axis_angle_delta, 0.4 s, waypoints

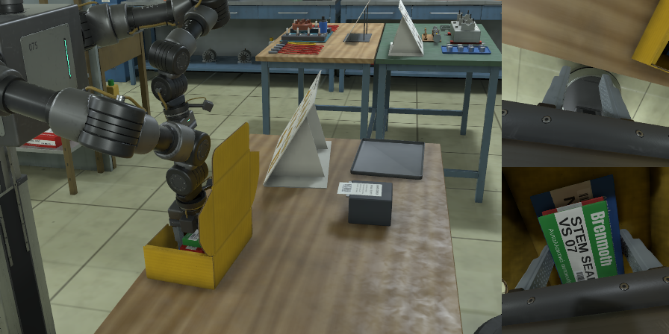R 499 -82 24, 2 17 -98, 99 -13 0, 85. L 407 170 151, 21 0 -98, 0 -100 0, 40. Base. Camera 896 -1258 726, -20 90 -37, 98 21 -3

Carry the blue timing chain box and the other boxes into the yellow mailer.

right position: 0.0 -0.1 -0.3; gripper: 9.7
left position: 0.0 0.0 0.0
base: 0.0 0.0 0.0
